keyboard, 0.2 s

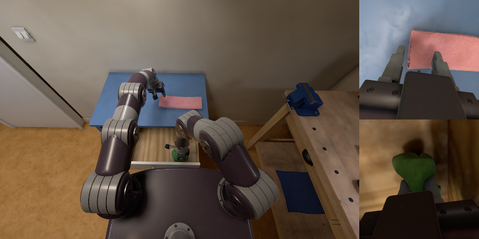R 15 966 311, 0 100 -1, -2 -1 -100, 20. L -131 760 666, 14 96 23, 99 -12 -7, 51. Base. Head 0 58. Camera 1638, 0 85 53, 100 0 0

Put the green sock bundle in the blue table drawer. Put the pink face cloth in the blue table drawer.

R> d1 f5 z23
